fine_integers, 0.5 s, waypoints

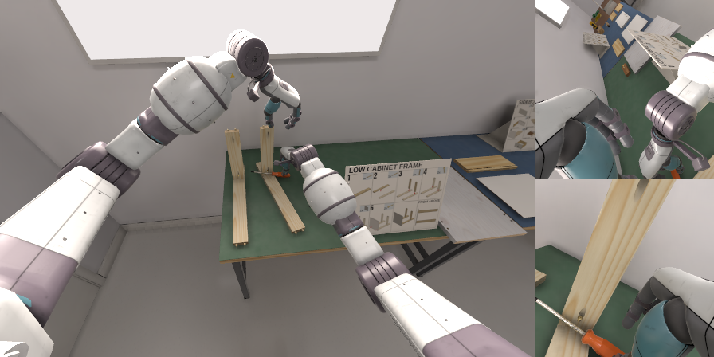R 833 -48 887, 18 13 -97, 97 11 19, 23, tips 21 28 153, 22 89 155, 9 54 93. L 730 -17 1194, 30 13 -95, -25 97 5, 38, tips 21 -29 153, 34 -87 155, 9 -87 154. Base. Head 2 46. Camera 126 3 1538, 69 3 -72, 4 -100 0
83277,-4815,88725,20336,23090,3411,2345,2125,2766,15346,2249,8862,15515,889,5439,9261,73021,-1692,119385,-3412,28039,1298,3803,2131,-2869,15298,3370,-8727,15459,875,-8698,15416,0,0,0,365,8016

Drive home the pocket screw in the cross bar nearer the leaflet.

83708,-4299,86569,20304,23110,3369,2348,2165,2797,15348,2250,8814,15514,883,5467,9249,73005,-1690,119399,-3411,28038,1297,3824,2123,-2831,15294,3378,-8749,15457,897,-8669,15413,5,10,3,369,8016
